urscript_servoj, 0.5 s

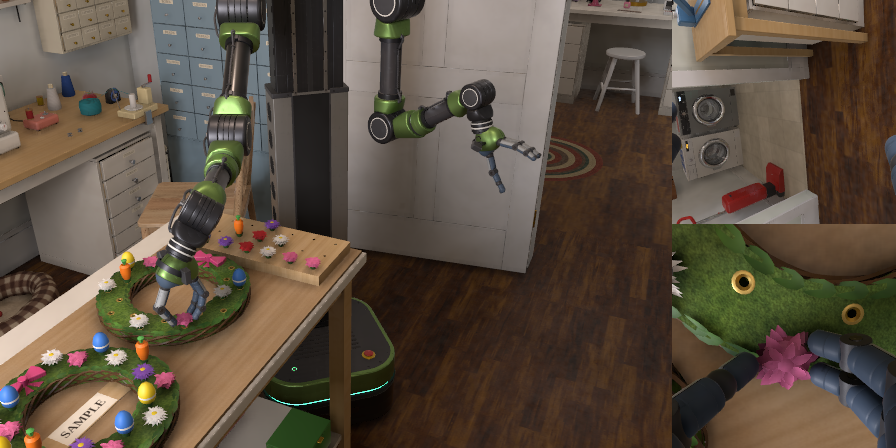R joints 19 42 48 -31 -63 -127, 700 -488 931, 0 0 -100, -42 91 0, 31, tips 0 -25 145, 12 24 147, -12 23 147. L joints 30 -8 132 0 -108 0, 459 438 1048, 71 41 -56, -49 -28 -83, 126, tips 0 75 145, 12 -74 147, -12 -74 147. Torso joints 706. Base. Camera 1951 -511 1795, -85 25 -47, 28 96 0
servoj([0.3328, 0.7329, 0.8353, -0.5415, -1.1031, -2.2084]) # right
rq_move(192) # right
set_thumb([0.000, -0.025, 0.145]) # right
set_index([0.012, 0.024, 0.147]) # right
set_middle([-0.012, 0.023, 0.147]) # right
servoj([0.5237, -0.1401, 2.3069, 0.0014, -1.8914, 0.0022]) # left
rq_move(0) # left
set_thumb([0.000, 0.075, 0.145]) # left
set_index([0.012, -0.074, 0.147]) # left
set_middle([-0.012, -0.074, 0.147]) # left
set_torso([0.706])
set_base([0.000, 0.000, 0.0000])

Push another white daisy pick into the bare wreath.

servoj([0.3086, 0.6126, 1.1832, -0.5070, -1.3116, -2.3067]) # right
rq_move(150) # right
set_thumb([0.000, -0.034, 0.145]) # right
set_index([0.012, 0.034, 0.147]) # right
set_middle([-0.012, 0.034, 0.147]) # right
servoj([0.5248, -0.1408, 2.3082, 0.0020, -1.8916, 0.0014]) # left
set_base([0.000, 0.000, 0.0003])
